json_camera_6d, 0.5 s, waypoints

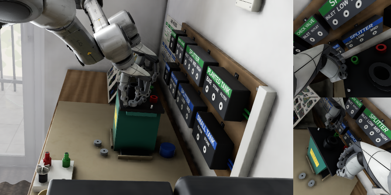R -47 11 941, -15 91 39, 78 -14 61, 30, tips 15 27 134, 25 74 135, 7 74 135, -11 43 71. L -6 -67 1124, -14 91 39, -94 0 -33, 29, tips 15 -28 134, 26 -73 135, 7 -74 135, -11 -44 71. Base. Camera 623, 14 -90 -40
{"right": {"position": [-0.047, 0.011, 0.941], "rotation": [-0.611, -0.391, 0.688, 0.778, -0.136, 0.614], "gripper": 0.030, "thumb": [0.015, 0.027, 0.134], "index": [0.025, 0.074, 0.135], "middle": [0.007, 0.074, 0.135], "ring": [-0.011, 0.043, 0.071]}, "left": {"position": [-0.006, -0.067, 1.124], "rotation": [0.299, 0.418, -0.858, -0.944, -0.002, -0.330], "gripper": 0.029, "thumb": [0.015, -0.028, 0.134], "index": [0.026, -0.073, 0.135], "middle": [0.007, -0.074, 0.135], "ring": [-0.011, -0.044, 0.071]}, "base": [0.000, 0.000, 0.000]}

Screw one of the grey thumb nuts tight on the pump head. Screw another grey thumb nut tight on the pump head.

{"right": {"position": [-0.044, 0.011, 0.941], "rotation": [-0.965, -0.215, 0.152, 0.223, -0.362, 0.905], "gripper": 0.030, "thumb": [0.015, 0.027, 0.134], "index": [0.025, 0.074, 0.135], "middle": [0.007, 0.074, 0.135], "ring": [-0.011, 0.044, 0.071]}, "left": {"position": [-0.006, -0.067, 1.125], "rotation": [0.830, 0.328, -0.451, -0.540, 0.275, -0.795], "gripper": 0.029, "thumb": [0.015, -0.028, 0.134], "index": [0.025, -0.073, 0.135], "middle": [0.007, -0.073, 0.135], "ring": [-0.011, -0.044, 0.071]}, "base": [0.000, 0.000, 0.000]}
